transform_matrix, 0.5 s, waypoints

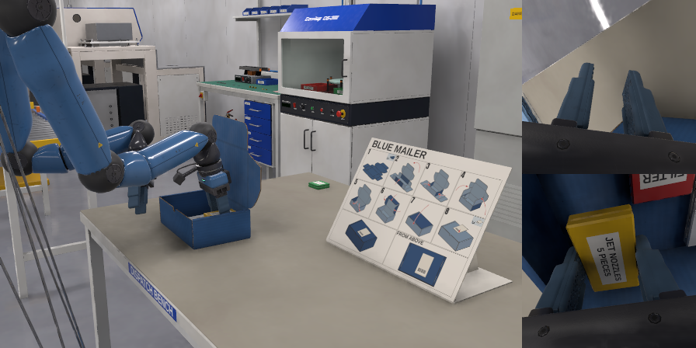R 547 -39 862, 21 0 -98, 0 100 0, 49. L 332 11 905, -28 -61 -74, 56 53 -64, 31. Base. Camera -67 -1380 1342, 47 85 -24, 87 -49 -1
right matrix: -0.979 0.004 0.206 0.547 0.003 1.000 -0.003 -0.039 -0.206 -0.002 -0.979 0.862; gripper: 0.049
left matrix: -0.782 0.556 -0.280 0.332 0.593 0.530 -0.606 0.011 -0.189 -0.640 -0.744 0.905; gripper: 0.031
base: 0.000 0.000 0.000

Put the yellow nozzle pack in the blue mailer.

right matrix: -0.979 0.003 0.205 0.547 0.003 1.000 -0.003 -0.039 -0.205 -0.003 -0.979 0.820; gripper: 0.061
left matrix: -0.715 0.694 0.082 0.423 0.485 0.577 -0.657 0.110 -0.503 -0.430 -0.750 0.933; gripper: 0.034
